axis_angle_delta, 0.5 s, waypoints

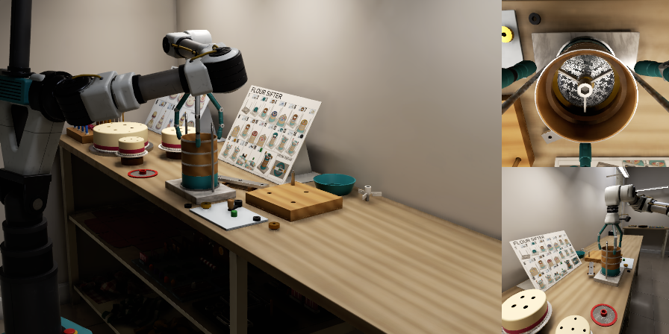R 487 -227 177, 0 0 -100, 75 66 0, 123, tips 0 -68 199, 58 34 199, -59 34 199. Base. Camera -1084 -1694 674, 75 60 -26, 63 -78 0

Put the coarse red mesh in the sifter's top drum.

position: 0.5 4.3 8.7; gripper: 9.1; thumb: 0.0 1.8 0.0; index: -1.4 -0.9 0.0; middle: 1.4 -0.8 0.0
base: 0.0 -0.1 0.0
